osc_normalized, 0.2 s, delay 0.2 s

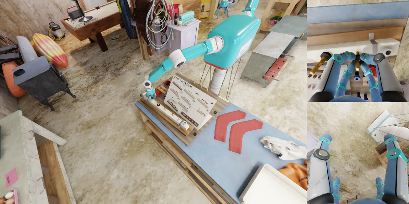R 309 -373 1256, 0 1 -100, 1 100 1, 126, tips 0 -73 123, 72 0 123, 0 72 123, -72 0 123. L 249 764 945, 1 -1 -100, 76 64 0, 19, tips 0 15 123, 15 0 124, 0 -17 124, -17 0 124. Base. Camera -417 1179 1849, 53 -34 -78, -67 -73 -14

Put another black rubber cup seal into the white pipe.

[-0.003, -0.001, 0.000, 0.000, 0.000, 0.000, -1.00, 0.000, 0.000, 0.000, 0.000, 0.000, 0.000, 0.000, 0.000, 0.000, 0.000, 0.000, 0.000, -0.003, 0.001, -0.067, 0.000, 0.000, 0.000, 0.98, 0.000, 0.006, 0.004, 0.000, 0.000, 0.000, -0.006, 0.016, -0.006, 0.010, -0.013, -0.003, 0.000, 0.000, 0.000]
